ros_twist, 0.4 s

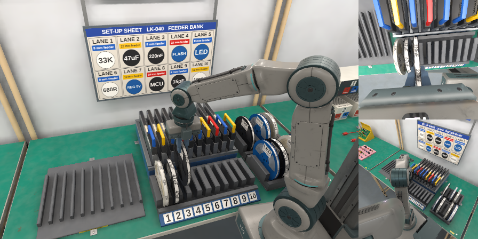R 353 -282 228, 0 0 -100, -99 -11 0, 13. Base. Camera 507 362 827, -17 -80 -58, -98 19 3

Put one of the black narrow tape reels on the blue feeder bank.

twist: {linear: {x: 0.000, y: 0.000, z: -0.060}, angular: {x: 0.01, y: -0.03, z: 0.00}}
gripper: {position: 0.000}
cmd_vel: {linear: {x: 0.000, y: 0.000}, angular: {z: 0.000}}
